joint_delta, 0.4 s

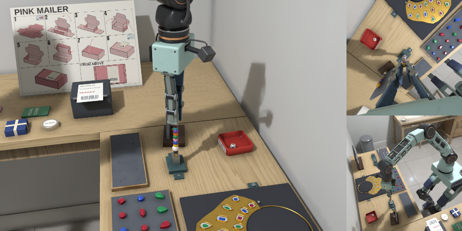R joints 12 37 29 76 -18 72 56, 597 59 154, -1 0 -100, -61 -79 1, 12. Torso joints 321. Base. Camera 404 -637 594, 22 82 -52, 96 -27 -2

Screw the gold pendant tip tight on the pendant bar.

R442488405498561492944488 T501 B500500500
